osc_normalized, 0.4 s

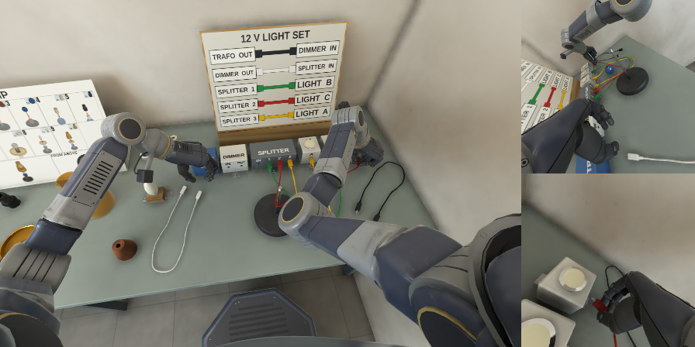R 522 -412 46, 0 0 -100, -8 -100 0, 6, tips 18 31 125, 23 55 125, 5 49 123, -10 43 56, -22 42 51. L 478 109 127, 0 0 -100, -12 99 0, 28, tips 15 -25 125, 24 -68 126, 6 -69 125, -10 -40 66, -21 -39 60. Base. Camera 104 -8 687, 54 -8 -84, -14 -99 0

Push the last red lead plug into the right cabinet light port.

[-0.195, 0.265, 0.267, -0.057, 0.003, 0.101, 1.00, 0.000, 0.000, 0.000, 0.000, 0.000, 0.000, 0.000, 0.000, 0.000, 0.000, 0.000, 0.000, 0.000, 0.000, 0.000, 0.001, -0.004, 0.000, 0.000, 0.000, 0.000, 0.41, 0.000, 0.000, 0.000, 0.000, 0.000, 0.000, 0.000, 0.000, 0.000, 0.000, 0.000, 0.000, 0.000, 0.000, 0.000, 0.000, 0.000, 0.000]
